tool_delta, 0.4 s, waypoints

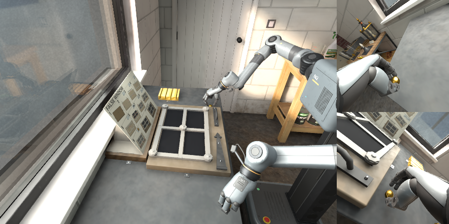R 287 724 1142, -2 100 -1, -99 -1 14, 33, tips 17 22 123, 26 72 125, 6 72 125, -13 40 67. L 204 662 379, 0 100 0, 74 0 67, 18, tips 17 -28 123, 25 -63 125, 6 -62 125, -14 -43 56. Base. Camera 718, -1 57 82, 100 1 0

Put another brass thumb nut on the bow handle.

R499500512500500500501t500500500i500500500m500500500r500500499 L500500500500500500485t501490497i500507498m500502499r500500500 B500500500
